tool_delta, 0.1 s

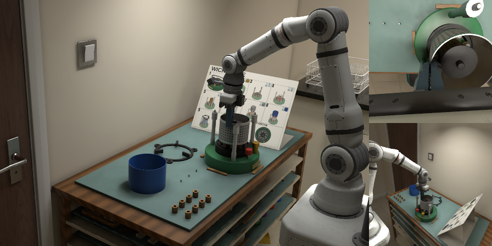R 193 623 1606, 0 100 0, 47 0 88, 2. Base. Camera 815, 2 36 93, 100 -5 0

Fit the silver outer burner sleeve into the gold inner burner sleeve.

R500500502500500500498
